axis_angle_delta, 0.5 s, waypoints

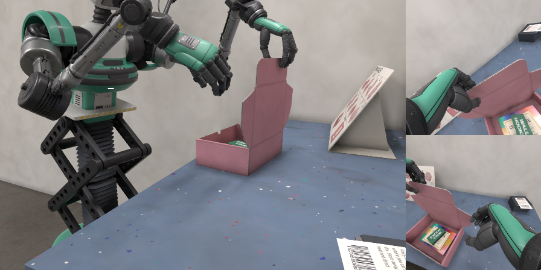R 644 -144 1021, -7 58 -81, 99 14 1, 35, tips 15 22 124, 21 72 126, 4 71 125, -12 72 122, -27 75 109. L 687 106 1061, 14 -5 -99, -99 -6 -14, 19, tips 15 -29 124, 21 -62 126, 4 -64 125, -13 -64 122, -27 -67 109. Base. Camera 1057 -742 1089, -57 78 -25, 80 59 1

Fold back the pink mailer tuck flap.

right rotation: -0.91 0.18 0.38 0.3; gripper: 3.5; thumb: 0.0 0.0 0.0; index: 0.0 0.0 0.0; middle: 0.0 0.0 0.0; ring: 0.0 0.0 0.0; little: 0.0 0.0 0.0
left position: 0.0 0.0 0.0; gripper: 0.1; thumb: 0.0 -0.8 0.0; index: 0.0 1.1 0.0; middle: 0.0 0.9 0.0; ring: 0.0 1.1 0.0; little: 0.0 1.0 0.0
base: 0.0 -0.1 0.0
